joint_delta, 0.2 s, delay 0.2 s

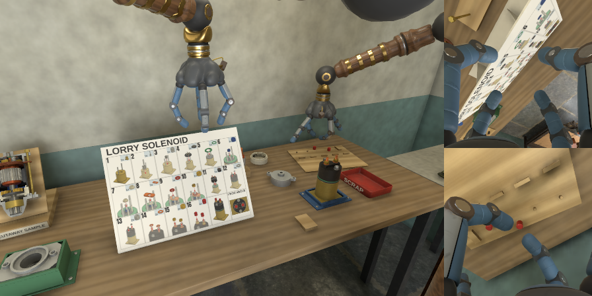R joints 38 82 -115 89 -97 65 -133, 702 -206 89, -1 0 -100, 99 13 -1, 24, tips 0 -22 163, 145 0 158, 0 22 163, -146 0 158. L joints 78 98 -99 129 -90 78 -49, 505 384 319, 0 0 -100, -17 -99 0, 83, tips 0 51 179, 52 0 179, 0 -51 178, -52 0 179. Torso joints 456. Base. Camera -191 553 569, 86 -28 -43, -32 -95 -3

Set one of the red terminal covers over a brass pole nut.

R484474495414504478434499t500500500i500500501m500500500r500500500 L500500500500500500500501i499500500m500500500r500500500 B500500500
